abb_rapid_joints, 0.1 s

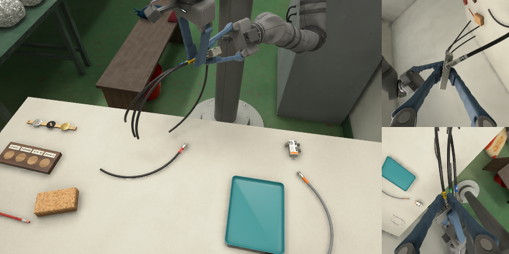R joints 96 6 -70 43 137 -141 -47, 667 -79 316, -5 3 -100, -65 -76 1, 10. L joints 28 13 -34 110 28 -32 68, 634 -53 306, 75 -65 13, 48 41 -77, 16. Camera 1228 13 753, -61 -13 -78, -16 99 -4
T_ROB_R: MoveAbsJ [96.1,5.8,-70.0,42.9,136.6,-141.1,-47.1], vmax, fine, tool0;
T_ROB_R: g_MoveTo 10.2;
T_ROB_L: MoveAbsJ [28.1,12.8,-34.4,110.5,28.1,-31.6,68.4], vmax, fine, tool0;
T_ROB_L: g_MoveTo 16.4;

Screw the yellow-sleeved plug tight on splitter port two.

T_ROB_R: MoveAbsJ [95.9,5.9,-69.9,43.1,136.5,-140.8,-47.1], vmax, fine, tool0;
T_ROB_R: g_MoveTo 6.6;
T_ROB_L: MoveAbsJ [28.1,12.8,-34.5,110.3,27.9,-30.9,68.1], vmax, fine, tool0;
T_ROB_L: g_MoveTo 0.2;
